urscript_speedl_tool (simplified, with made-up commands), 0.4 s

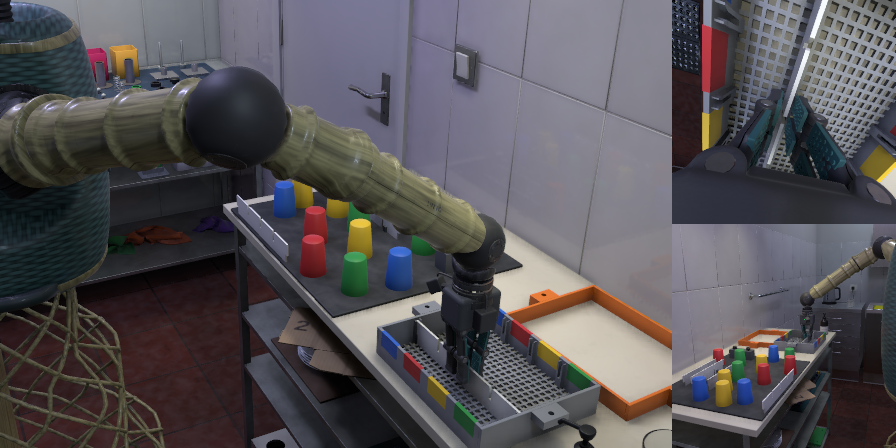R 222 795 1109, 0 100 0, 89 0 46, 16. Base. Camera 841, 0 44 90, 100 -1 0

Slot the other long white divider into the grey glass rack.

speedl(in_tool([0.000, -0.001, -0.040, 0.00, 0.00, 0.00]), a=5)
rq_move(219)
set_base([0.000, 0.000, 0.000])
